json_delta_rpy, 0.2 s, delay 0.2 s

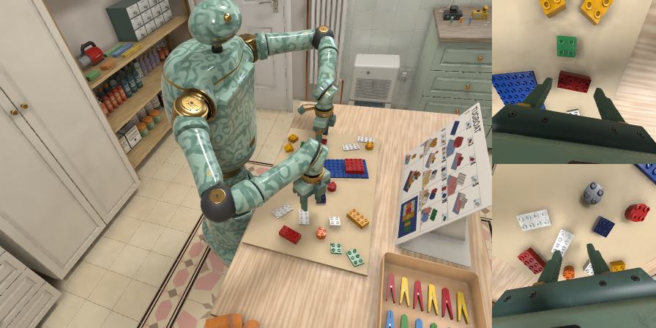R 449 -252 72, 1 0 -100, 58 82 1, 48. L 419 98 56, 0 -1 -100, 11 99 -1, 80. Base. Camera 559 -859 834, -34 65 -68, 93 36 -13

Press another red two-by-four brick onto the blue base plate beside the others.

{"right": {"position": {"x": -15.5, "y": -38.0, "z": -3.5}, "rotation": {"roll": -0.4, "pitch": -0.2, "yaw": 6.4}}}
